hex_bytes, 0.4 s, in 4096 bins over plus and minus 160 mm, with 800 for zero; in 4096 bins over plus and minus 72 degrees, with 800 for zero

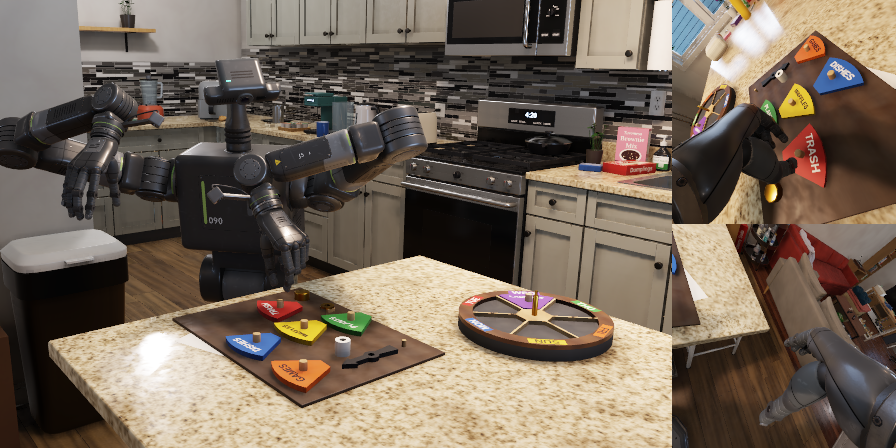R -466 291 1329, 0 100 0, -20 0 -98, 96, tips 15 -12 123, 21 106 124, 4 106 125, -13 107 122, -28 104 102. L -102 418 1245, 1 100 0, -66 0 75, 14, tips 15 -26 124, 15 -67 125, 7 -44 74, -10 -40 66, -21 -39 60. Base. Camera 484, 0 23 97, 100 -1 0

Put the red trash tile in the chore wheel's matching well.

8008008008008008000008008008008008008008008008008008008008008008008057FD8F57F28047FEEA78017BF80080883A7FB800800800800800800800800800800800800
